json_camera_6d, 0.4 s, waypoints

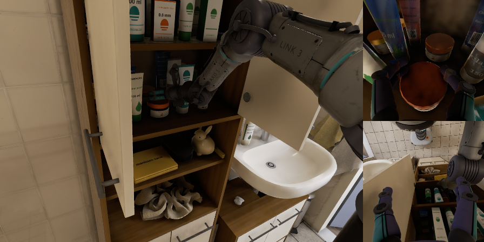R 264 -271 331, -10 87 49, -87 17 -47, 83, tips 0 -50 96, 8 49 97, -8 49 97. L -75 -81 666, -76 -1 65, 64 -21 74, 44, tips 0 29 96, 8 -26 97, -8 -27 97. Camera 1567, 9 -87 -49
{"right": {"position": [0.264, -0.271, 0.331], "rotation": [0.488, 0.471, -0.735, -0.868, 0.168, -0.468], "gripper": 0.083, "thumb": [0.000, -0.050, 0.096], "index": [0.008, 0.049, 0.097], "middle": [-0.008, 0.049, 0.097]}, "left": {"position": [-0.075, -0.081, 0.666], "rotation": [-0.129, -0.977, -0.170, 0.640, -0.213, 0.738], "gripper": 0.044, "thumb": [0.000, 0.029, 0.096], "index": [0.008, -0.026, 0.097], "middle": [-0.008, -0.027, 0.097]}}

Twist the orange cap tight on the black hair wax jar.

{"right": {"position": [0.264, -0.271, 0.330], "rotation": [0.488, 0.472, -0.735, -0.868, 0.168, -0.468], "gripper": 0.083, "thumb": [0.000, -0.050, 0.096], "index": [0.008, 0.049, 0.097], "middle": [-0.008, 0.049, 0.097]}, "left": {"position": [-0.077, -0.080, 0.665], "rotation": [-0.172, -0.965, -0.197, 0.539, -0.260, 0.801], "gripper": 0.039, "thumb": [0.000, 0.024, 0.096], "index": [0.008, -0.023, 0.096], "middle": [-0.008, -0.024, 0.097]}}
